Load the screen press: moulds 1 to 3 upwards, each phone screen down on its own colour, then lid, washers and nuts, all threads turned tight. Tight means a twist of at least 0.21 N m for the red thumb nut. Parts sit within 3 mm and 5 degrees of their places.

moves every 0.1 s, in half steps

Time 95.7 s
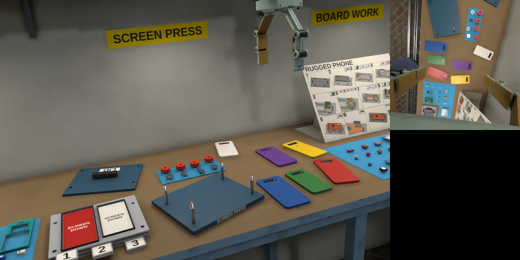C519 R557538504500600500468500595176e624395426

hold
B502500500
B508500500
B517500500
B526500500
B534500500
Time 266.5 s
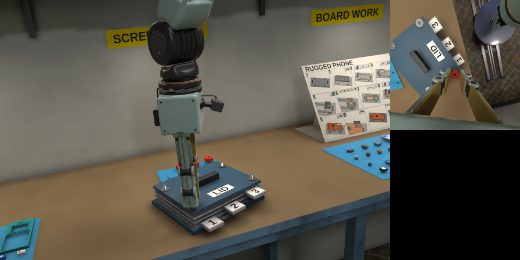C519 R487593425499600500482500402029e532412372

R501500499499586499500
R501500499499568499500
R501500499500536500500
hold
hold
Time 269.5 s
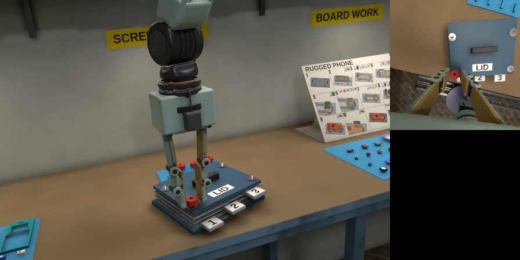C519 R487593425500600500588500548037e532413372

R500500500500416500500
R500500500500416500500
R500500500500416500500
R500500500500416500500
R500500500500416500500
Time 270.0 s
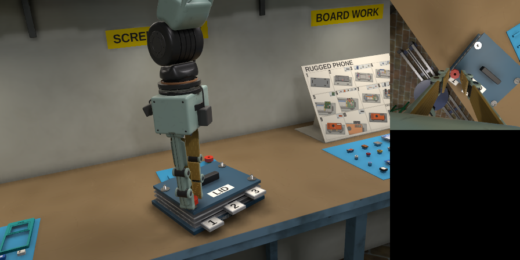C519 R487593425500600500530500595037e532413372

R500500500500416500500
R500500500500416500500
R500500500500418500500
R500500500500418500500
R500500500500416500500
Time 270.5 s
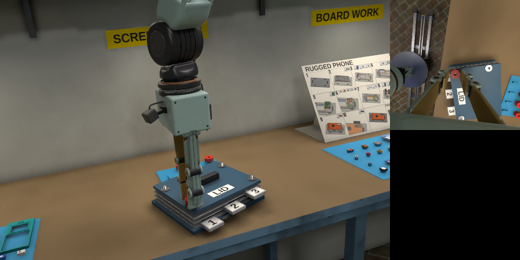C519 R487593425500600500457500590037e532413372

R500500500500416500500
R500500500500416500500
R500500500500416500500
R500500500500416500500
R500500500500416500500
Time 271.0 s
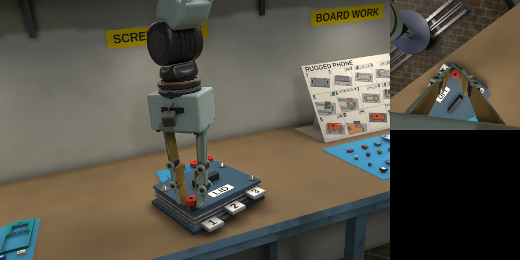C519 R487593425500600500407500536037e532413372

R500500500500416500500
R500500500500424500489
R500500500500454500500
hold
hold
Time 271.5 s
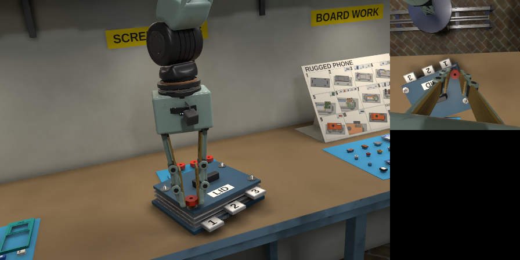C519 R487593425500600500401500486029e532413372

R503500500500508500500
R503500500500538500500
R501500499500568500500
R500500500500582500500
R500500500500586500500
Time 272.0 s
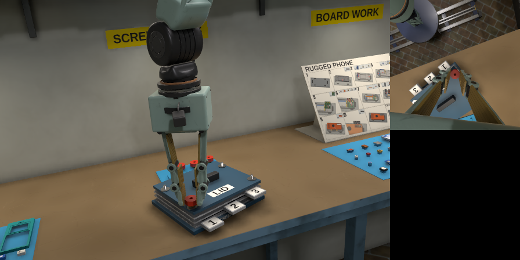C519 R487593425500600500403500524029e532413372

R503500500500586500500
R503500500500586500500
R503500500500584500500
R500500500500584500500
R501500499500584500500
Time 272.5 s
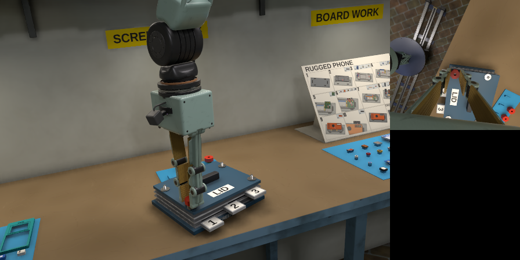C519 R487593425500600500447500585029e532413372

R501500499500584500500
R503500500500584500500
R503500500500584500500
R503500500500584500500
R500500500500584500500
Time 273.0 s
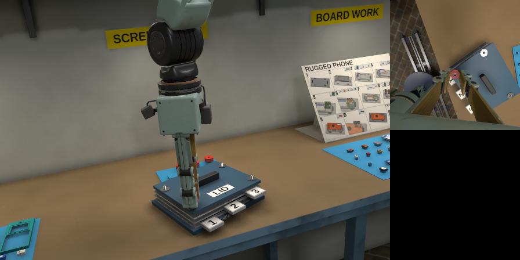C519 R487593425500600500519500598029e532413372

R500500500500584500500
R500500500500584500500
R501500501500584500500
R501500501500584500500
R501500501500584500500
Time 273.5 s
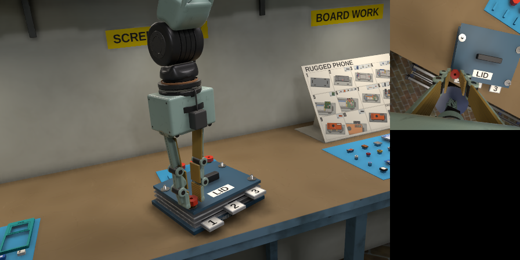C519 R487593425500600500582500558029e532413372

R500500500500584500500
R500500500500584500500
R501500501500584500500
R501500501500584500500
R501500501500584500500
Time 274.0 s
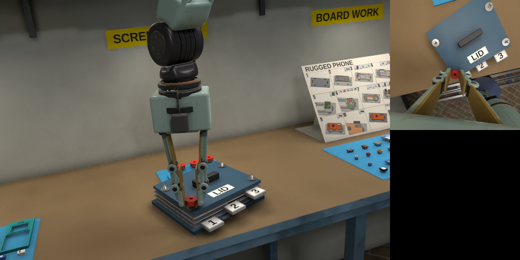C519 R487593425500600500599500486029e532413372

R500500500500584500500
R501500501500584500500
R501500501500582500500
R503500500500584500500
R503500500500584500500
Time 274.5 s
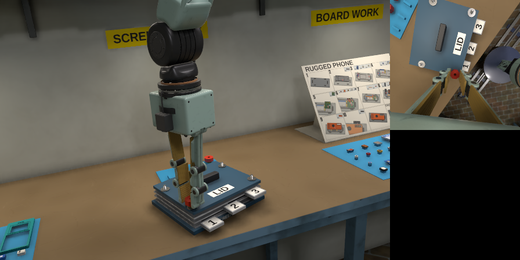C519 R487593425500600500563500422029e532413372

R503500500500584500500
R501500501500584500500
R501500501500584500500
R503500500500584500500
R503500500500584500500
